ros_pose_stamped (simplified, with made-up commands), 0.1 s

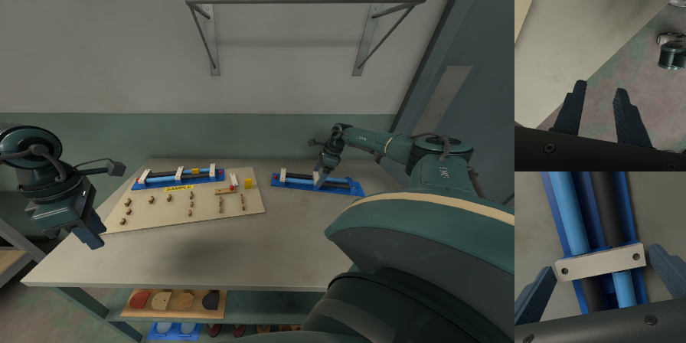R 389 -648 849, 17 14 -97, 63 -78 0, 100. L 486 58 970, 0 1 -100, -99 16 0, 30. Base. Head -40 34. Camera 97 -57 1287, 63 -53 -56, -65 -76 0
right_pose: {position: {x: 0.3889, y: -0.6479, z: 0.8494}, orientation: {x: -0.937, y: -0.332, z: -0.106, w: 0.038}}
right_gripper: {position: 0.1003}
left_pose: {position: {x: 0.4857, y: 0.0575, z: 0.9704}, orientation: {x: -0.648, y: 0.761, z: 0.003, w: 0.003}}
left_gripper: {position: 0.0303}
base: {forward: 0.0000, left: 0.0000, turn_left: 0.000}
head: {pan: -0.701, tilt: 0.600}

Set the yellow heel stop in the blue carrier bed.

right_pose: {position: {x: 0.3895, y: -0.6471, z: 0.8544}, orientation: {x: -0.937, y: -0.332, z: -0.105, w: 0.038}}
left_pose: {position: {x: 0.4856, y: 0.0576, z: 0.9704}, orientation: {x: -0.648, y: 0.761, z: 0.003, w: 0.003}}
head: {pan: -0.700, tilt: 0.600}
